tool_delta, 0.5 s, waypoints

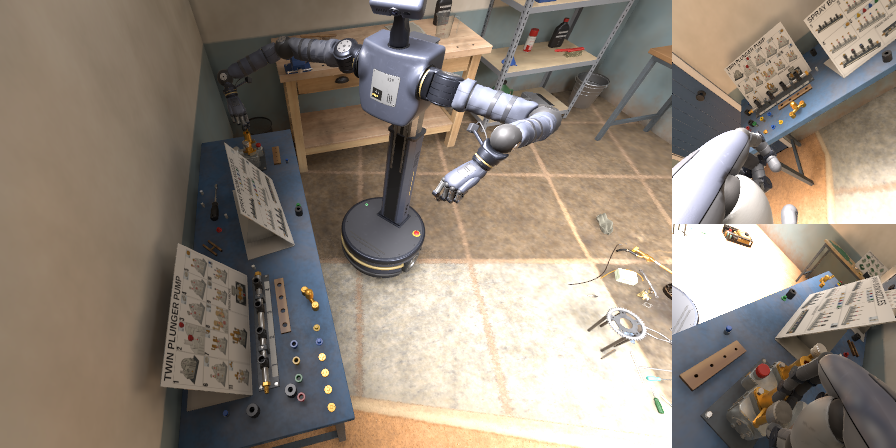R -479 897 1378, 0 100 0, 44 0 -90, 19, tips 16 30 124, 24 64 125, 6 64 125, -10 40 65, -21 39 58. L 314 706 668, 0 100 0, 94 0 35, 23, tips 17 -21 106, 16 -73 108, 6 -44 74, -10 -40 66, -21 -39 60. Base. Camera 1860, -3 77 63, 100 4 0

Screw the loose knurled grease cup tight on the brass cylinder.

R499499500500500511483t501519494i499488496m499489496r500500494l500500496 L500500500500500500501t500500500i500500500m500500500r500500500l500500500 B500500500
